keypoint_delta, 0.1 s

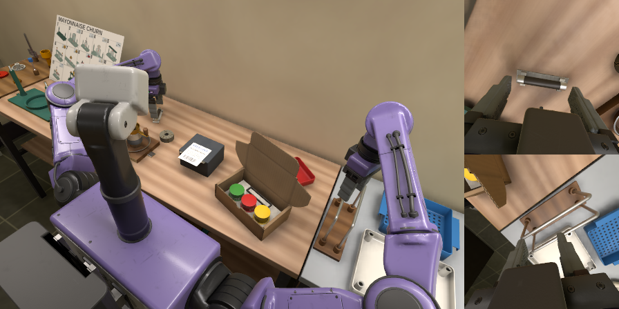R 334 517 440, 0 100 0, 81 0 58, 49. L -276 678 982, 0 100 0, -2 0 -100, 94. Base. Camera 721, 4 69 73, 100 -6 0

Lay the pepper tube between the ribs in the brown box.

R500500500 L500513500
